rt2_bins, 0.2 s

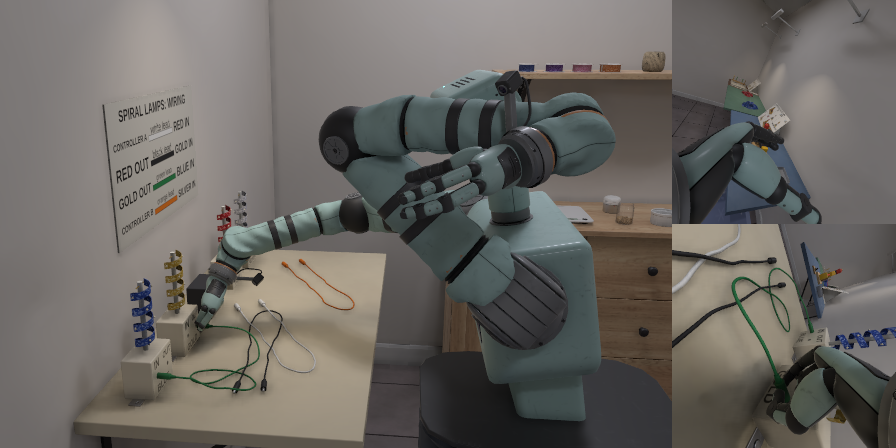R 666 -234 34, 43 0 -90, 0 100 0, 1, tips 16 29 90, 15 48 92, 5 37 53. L 214 381 509, 95 -5 -30, -4 -100 4, 81, tips 13 10 103, 18 -89 104, 3 -89 105. Base. Camera 220 1022 659, 11 -95 -28, -99 -11 0

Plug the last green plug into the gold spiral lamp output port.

0 131 127 128 128 128 128 255 128 128 128 128 128 128 128 128 128 128 128 128 128 128 128 0 128 128 128 128 128 128 128 128 128 128 128 128
